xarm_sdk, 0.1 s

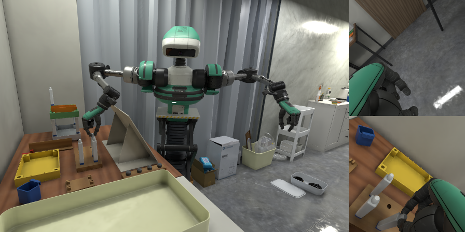R 358 -430 147, 0 0 -100, 49 -87 0, 0, tips 15 35 124, 16 57 125, 7 44 68, -10 40 60, -21 39 55. L 341 534 206, 0 -1 -100, -91 -40 0, 11, tips 15 -28 124, 16 -65 125, 6 -43 74, -10 -41 66, -21 -39 60. Base. Camera 1246 -52 479, -97 2 -25, 1 100 4
right.set_servo_cartesian([358.5, -430.3, 146.6, -179.9, 0.0, 29.3])
right.set_gripper_position(0)
right.move_thumb(15.1, 35.3, 123.8)
right.move_index(16.0, 56.8, 125.2)
right.move_middle(6.7, 43.8, 68.4)
right.move_ring(-9.5, 40.0, 60.2)
right.move_little(-20.9, 39.2, 54.6)
left.set_servo_cartesian([341.4, 534.0, 205.9, 179.8, -0.5, -66.1])
left.set_gripper_position(99)
left.move_thumb(15.5, -28.2, 124.1)
left.move_index(15.5, -65.4, 125.0)
left.move_middle(6.4, -43.5, 74.3)
left.move_ring(-9.7, -40.6, 66.1)
left.move_little(-20.9, -38.8, 59.8)
base.move(0.0, 0.0, 0.0)

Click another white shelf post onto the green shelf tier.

right.set_servo_cartesian([358.5, -430.3, 146.7, -179.9, 0.0, 29.3])
right.move_thumb(16.0, 47.9, 119.9)
right.move_index(18.0, 44.6, 120.4)
right.move_middle(6.7, 43.8, 65.4)
right.move_ring(-9.5, 41.0, 57.2)
right.move_little(-20.9, 40.2, 52.6)
left.set_gripper_position(104)
left.move_index(15.4, -65.3, 124.9)
left.move_middle(6.4, -43.7, 74.0)
left.move_ring(-9.7, -40.7, 66.1)
left.move_little(-20.7, -38.8, 59.8)
